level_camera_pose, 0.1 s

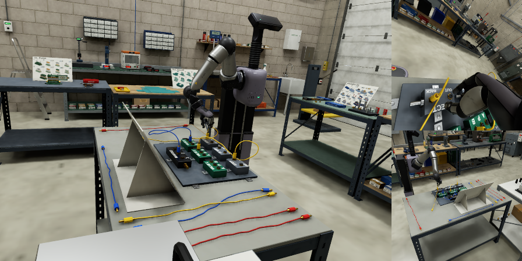R 91 383 1367, 5 99 12, 91 0 -41, 12, tips 12 22 104, 12 57 105, 5 37 59, -8 34 55. Base. Camera 503, 2 29 96, 100 -8 0
R523596592505599512591500459012t500500500i500500500m500500500r500500500 B500500500

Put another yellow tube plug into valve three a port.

R513586591501600502584500445012i500499500m500500502
